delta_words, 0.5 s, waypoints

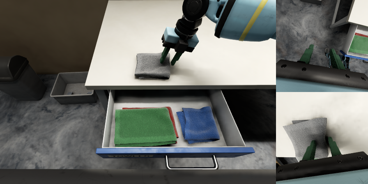R 121 365 399, -23 97 -1, 97 23 0, 38. L -339 211 157, 0 99 17, 100 0 -1, 49. Base. Head 0 56. Camera 1200, 0 83 56, 100 0 0

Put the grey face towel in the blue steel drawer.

R left 2 down 19 tipleft 2 close 4 E500500
